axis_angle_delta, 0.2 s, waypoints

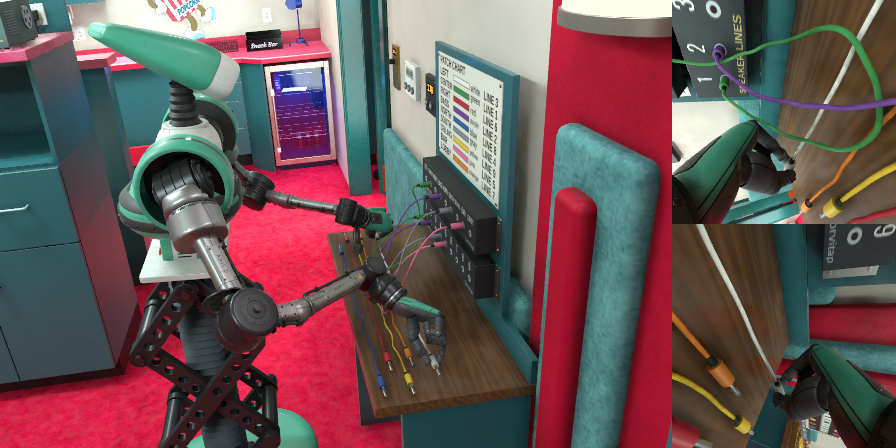R 487 -351 848, 0 -72 -70, 100 0 -1, 2, tips 15 35 124, 16 59 126, 7 44 65, -10 42 58, -21 41 53. L 486 262 847, 0 72 -70, -100 0 0, 2, tips 14 -34 126, 16 -57 127, 6 -45 65, -10 -42 58, -22 -41 52. Base. Camera 217 -1347 1638, 8 91 -41, 99 -13 -8

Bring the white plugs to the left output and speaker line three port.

right position: 0.0 0.0 0.0; gripper: 0.0; thumb: 0.1 0.7 -0.2; index: 0.1 -0.7 -0.2; middle: 0.0 0.0 0.0; ring: 0.0 0.0 0.0; little: 0.0 0.0 0.0
left position: 0.0 0.0 0.0; rotation: 0.03 1.00 -0.05 0.1; gripper: 0.0; thumb: 0.1 -1.1 -0.3; index: 0.2 1.3 -0.4; middle: 0.0 0.0 0.0; ring: 0.0 0.0 0.0; little: 0.0 0.0 0.1
base: 0.0 0.0 0.0
